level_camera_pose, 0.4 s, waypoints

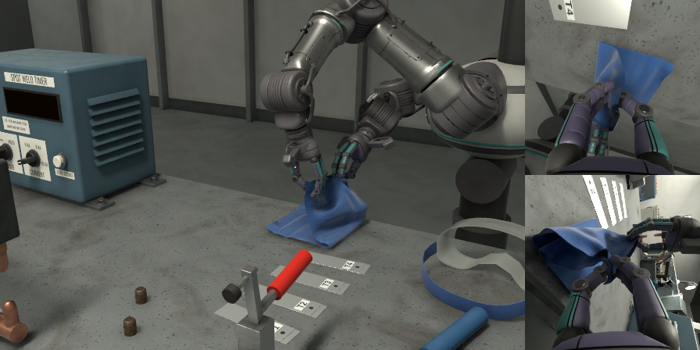R 133 322 923, -53 41 -74, -36 -90 -24, 0, tips 0 -5 98, 8 3 99, -8 3 98. L 77 323 845, 25 97 7, -87 19 46, 0, tips 0 3 97, 8 -3 98, -8 -3 98. Camera 1272, -1 33 94, 100 2 0
R533581481447541426464410476000t500500500i500500500m500500500 L519581461525597507413519546000t500500500i500500500m500500500

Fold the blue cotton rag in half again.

R527587485445543428466410471000t500517491i500486493m500487494 L513588465542591498418538543000t500483490i500514492m500514492
